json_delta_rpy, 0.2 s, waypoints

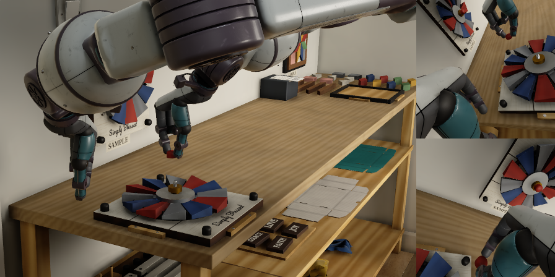R 650 208 100, 4 1 -100, 99 -14 4, 7, tips 21 38 153, 24 76 155, 9 54 86. L 601 501 95, 0 0 -100, -71 70 0, 23, tips 21 -27 153, 22 -88 154, 9 -55 92. Base. Camera -402 1255 531, 65 -72 -27, -74 -67 2

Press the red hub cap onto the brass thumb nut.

{"right": {"position": {"x": -48.1, "y": 36.6, "z": 10.5}, "rotation": {"roll": 0.6, "pitch": 0.3, "yaw": 11.0}, "grip": 0.00, "thumb": {"thumb_x": 0.2, "thumb_y": 3.5, "thumb_z": -0.7}, "index": {"index_x": -0.1, "index_y": -3.4, "index_z": -0.9}, "middle": {"middle_x": -0.1, "middle_y": 0.0, "middle_z": 0.4}}, "left": {"position": {"x": 0.2, "y": 0.4, "z": 0.4}, "grip": 0.19, "thumb": {"thumb_x": 0.2, "thumb_y": -0.6, "thumb_z": -0.2}, "index": {"index_x": -0.2, "index_y": 0.0, "index_z": 0.0}, "middle": {"middle_x": 0.0, "middle_y": 0.1, "middle_z": -0.7}}, "base": {"forward": 0.2, "left": 0.1, "turn_left": 0.0}}
